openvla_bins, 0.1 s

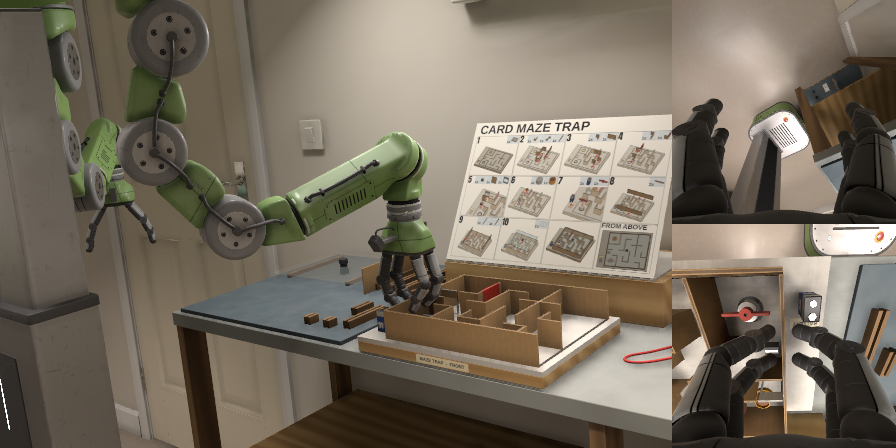R 133 136 1354, 10 98 19, -73 -6 68, 17, tips 18 -16 147, 18 16 146, -18 17 147, -18 -16 146. L -521 42 1872, 10 98 18, 97 -14 21, 126, tips 18 74 147, 18 -74 147, -18 -74 147, -18 74 147. Base. Camera 462, -10 -98 -18

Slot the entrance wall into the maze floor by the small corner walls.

127 119 126 128 128 128 33 128 128 128 128 128 128 128 128 128 128 128 128 128 128 128 128 128 128 255 128 128 128 128 128 128 128 128 128 128 128 128 128 128 128
